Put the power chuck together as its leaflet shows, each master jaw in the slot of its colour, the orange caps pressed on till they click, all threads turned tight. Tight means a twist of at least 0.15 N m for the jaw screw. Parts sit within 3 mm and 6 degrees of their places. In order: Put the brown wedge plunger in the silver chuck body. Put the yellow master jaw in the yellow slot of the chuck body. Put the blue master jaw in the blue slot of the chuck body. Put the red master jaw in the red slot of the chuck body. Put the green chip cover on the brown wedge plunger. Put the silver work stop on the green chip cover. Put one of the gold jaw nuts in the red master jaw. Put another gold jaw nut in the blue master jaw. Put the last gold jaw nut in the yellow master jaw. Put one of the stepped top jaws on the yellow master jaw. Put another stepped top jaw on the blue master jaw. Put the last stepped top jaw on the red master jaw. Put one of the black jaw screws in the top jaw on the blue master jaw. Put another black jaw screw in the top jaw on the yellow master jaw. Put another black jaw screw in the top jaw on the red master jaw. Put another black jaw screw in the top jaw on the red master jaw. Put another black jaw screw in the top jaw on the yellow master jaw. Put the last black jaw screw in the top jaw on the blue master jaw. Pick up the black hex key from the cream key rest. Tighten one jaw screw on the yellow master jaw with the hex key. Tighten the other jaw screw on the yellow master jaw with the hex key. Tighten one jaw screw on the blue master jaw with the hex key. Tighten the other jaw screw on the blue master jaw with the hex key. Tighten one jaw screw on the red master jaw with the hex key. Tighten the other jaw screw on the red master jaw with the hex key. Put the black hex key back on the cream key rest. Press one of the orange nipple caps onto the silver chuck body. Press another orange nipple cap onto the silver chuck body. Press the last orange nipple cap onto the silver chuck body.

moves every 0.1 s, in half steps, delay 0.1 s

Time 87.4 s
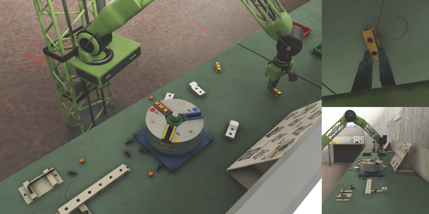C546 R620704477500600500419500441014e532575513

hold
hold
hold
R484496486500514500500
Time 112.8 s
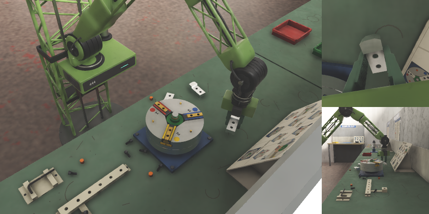C546 R569700421500600500592500460032e496566479

R443402478
R437400477500496500500
R425414471
R410432465500496502500
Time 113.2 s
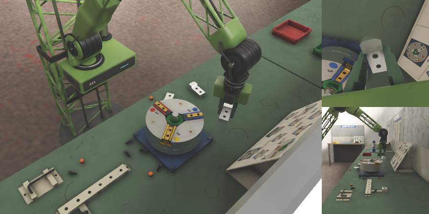C546 R557680417501600500593499462032e483556482

R399460459500494502500
R391480456500494500500
R387494456500494500500
R387502458500494502500
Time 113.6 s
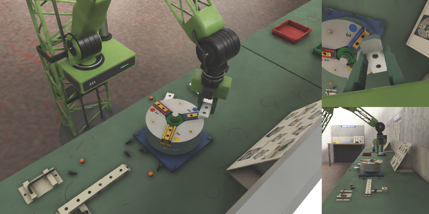C546 R536670409501600500594499466032e468549483

R395516461500494502500
R410530465
R443538478500498500500
R475536490
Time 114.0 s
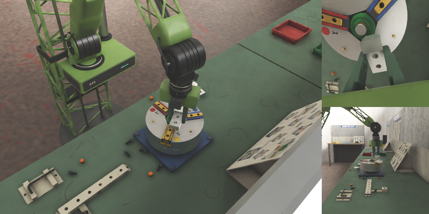C546 R514673400500600500595500469032e457547479

R494524497500498502500
R498510498
hold
R500500500
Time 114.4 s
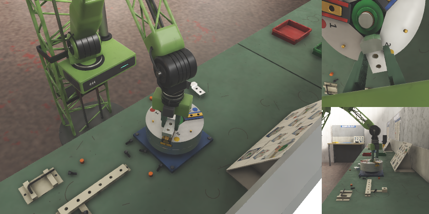C546 R511679399500600500596500470032e457548476

hold
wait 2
R500504500
R500508500
R500512500
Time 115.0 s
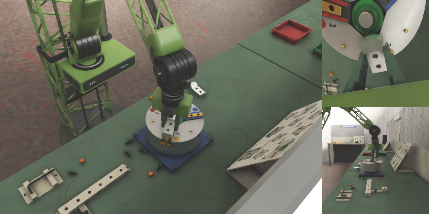C546 R511679399500600500596500470032e458548476

R500510502
R500510500
R500510500
R500510500
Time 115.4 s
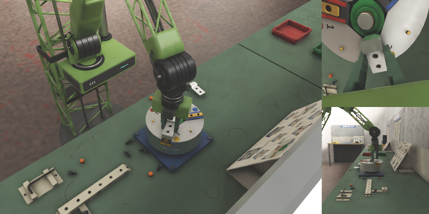C546 R511681399500600500596500470032e458549475

R500506500
R500500500
hold
hold
hold
